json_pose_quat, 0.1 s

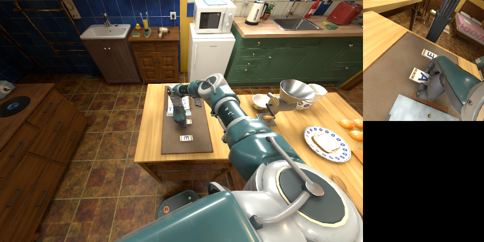R 514 -218 18, -9 -24 -97, -94 35 0, 18, tips 17 23 107, 17 68 107, 6 44 68, -10 40 60, -21 40 54. Base. Head -22 56. Camera 122 -30 682, 52 -21 -83, -38 -93 0
{"arm": {"position": [0.514, -0.218, 0.018], "rotation": [0.107, 0.565, -0.815, 0.073], "gripper": 0.018, "thumb": [0.017, 0.023, 0.107], "index": [0.017, 0.068, 0.107], "middle": [0.006, 0.044, 0.068], "ring": [-0.010, 0.040, 0.060], "little": [-0.021, 0.040, 0.054]}, "base": [0.000, 0.000, 0.000], "head": [-0.385, 0.973]}

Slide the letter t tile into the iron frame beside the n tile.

{"arm": {"position": [0.515, -0.217, 0.036], "rotation": [0.118, 0.526, -0.840, 0.057], "gripper": 0.003, "thumb": [0.017, 0.025, 0.106], "index": [0.018, 0.065, 0.107], "middle": [0.006, 0.044, 0.065], "ring": [-0.010, 0.041, 0.057], "little": [-0.021, 0.041, 0.052]}}
